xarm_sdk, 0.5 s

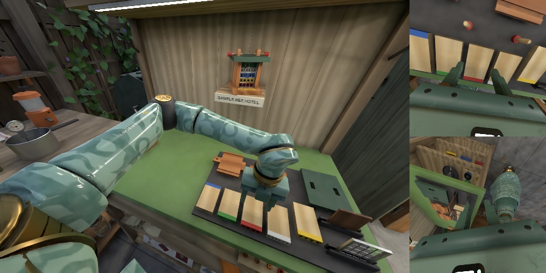R 462 -424 1038, 1 47 -88, -76 -57 -31, 31. L 444 47 928, 0 0 -100, 23 -97 0, 64. Base. Head 34 34. Camera 161 49 1338, 68 46 -57, 56 -83 0
right.set_servo_cartesian([461.9, -423.8, 1038.4, -160.5, 20.3, -45.8])
right.set_gripper_position(236)
left.set_servo_cartesian([444.4, 47.2, 927.7, -179.9, -0.2, 13.0])
left.set_gripper_position(497)
base.move(0.0, 0.0, 0.0)
head.move(33.8, 34.5)

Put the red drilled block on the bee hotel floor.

right.set_servo_cartesian([461.9, -423.7, 1038.3, -160.5, 20.4, -45.8])
left.set_servo_cartesian([444.6, 45.2, 915.3, -180.1, -0.4, 13.0])
base.move(0.2, -0.2, 0.0)
